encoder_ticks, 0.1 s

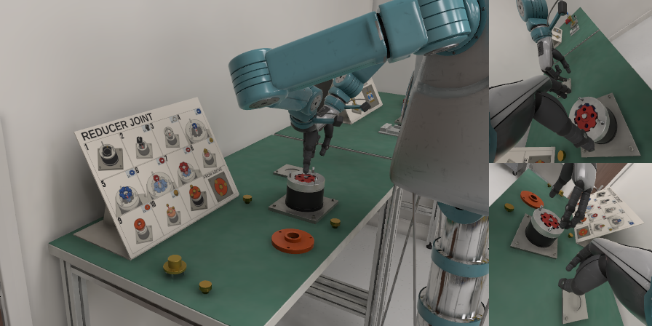R joints 92 14 -145 71 7 19 84, 491 -80 104, 0 0 -100, 26 97 0, 10, tips 16 29 124, 15 65 126, 7 43 74. L joints 66 38 -97 107 45 -41 29, 408 64 135, 0 0 -100, -59 81 0, 96, tips 16 12 123, 24 -106 124, 6 -104 126. Torso joints 469. Base. Camera -364 1022 589, 68 -64 -36, -68 -73 3
3098,2206,393,2856,2132,2263,3003,10,16,29,124,15,65,126,7,43,74,2798,2484,947,3266,2559,1581,2383,96,16,12,123,24,-106,124,6,-104,126,469,0,0,2048

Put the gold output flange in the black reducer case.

3098,2206,393,2856,2132,2263,3004,11,16,28,124,15,65,125,7,43,74,2798,2484,947,3266,2560,1581,2383,96,15,12,123,24,-106,124,7,-106,125,469,0,0,2048
